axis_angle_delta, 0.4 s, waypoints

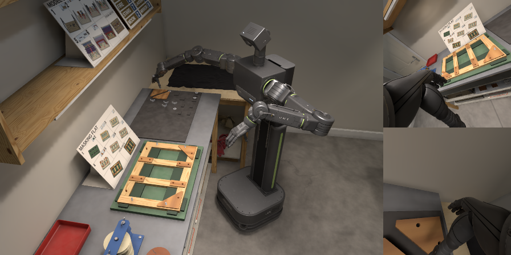R 403 -761 79, 0 0 -100, 12 -99 0, 81, tips 13 -14 102, 18 92 102, 3 93 104, -11 93 100, -23 91 84. L 421 330 284, 0 0 -100, -96 26 0, 81, tips 13 10 103, 18 -89 104, 3 -90 105, -11 -90 102, -24 -88 86. Base. Camera 1134 1257 1243, -36 -71 -60, -88 47 -3

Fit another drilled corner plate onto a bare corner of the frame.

right position: 0.3 -0.5 -5.4; rotation: -0.75 -0.02 -0.66 2.8; thumb: 0.1 0.1 0.0; middle: 0.0 0.0 0.0; ring: 0.0 0.0 0.0; little: 0.0 0.1 0.0
left position: 0.0 0.0 0.0; rotation: -0.94 0.33 -0.01 0.1
base: 0.0 0.0 0.0
